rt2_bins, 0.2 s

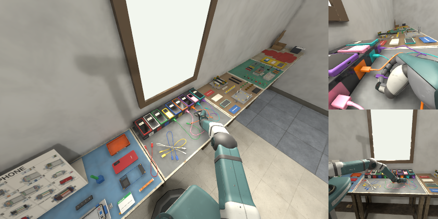R 637 562 -2, 6 77 -64, 100 -6 2, 2, tips 19 34 107, 19 56 108, 6 46 65. Base. Head 52 50. Camera -13 232 825, 40 51 -77, 79 -62 0

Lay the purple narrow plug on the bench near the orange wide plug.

0 115 127 131 129 128 129 255 128 128 128 128 128 128 128 128 128 128 128 128 128 128
